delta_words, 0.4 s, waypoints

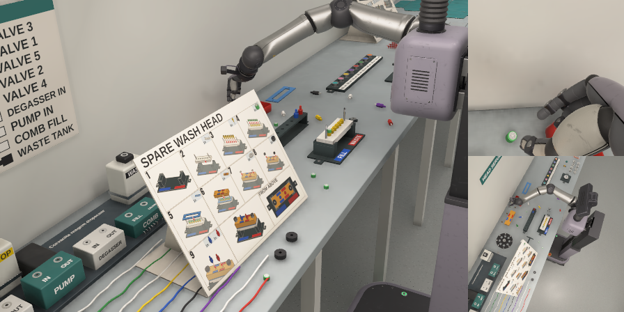R -44 640 1661, -25 97 -6, -23 0 97, 13, tips 12 21 104, 13 58 105, 6 36 62, -8 34 55. Base. Camera 711, -2 45 89, 100 5 0

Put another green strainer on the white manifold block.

R right 1 down 17 away 1 tipaway 0 close 1t500500500i500500500m500500500r500500500
